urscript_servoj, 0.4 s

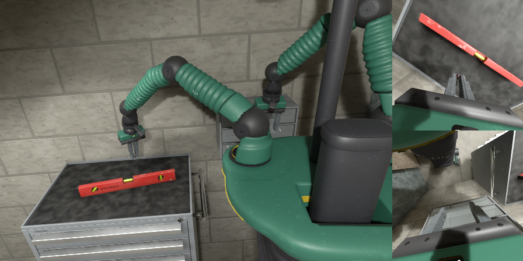R joints -42 15 13 120 -25 37 67, 344 105 269, 26 3 -96, -12 99 0, 67. L joints 55 58 -9 73 20 39 -38, 372 703 128, 17 13 -98, -59 81 0, 12. Torso joints 885. Camera -645 286 769, 89 10 -45, 8 -99 -6
servoj([-0.7274, 0.2683, 0.2356, 2.0910, -0.4361, 0.6477, 1.1620]) # right
rq_move(100) # right
servoj([0.9604, 1.0079, -0.1621, 1.2819, 0.3528, 0.6805, -0.6580]) # left
rq_move(228) # left
set_torso([0.885])

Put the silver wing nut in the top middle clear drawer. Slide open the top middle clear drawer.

servoj([-0.7522, 0.2418, 0.2469, 2.1265, -0.4323, 0.6540, 1.1966]) # right
rq_move(123) # right
servoj([0.9422, 0.9499, -0.1685, 1.3371, 0.3466, 0.6921, -0.6451]) # left
rq_move(254) # left
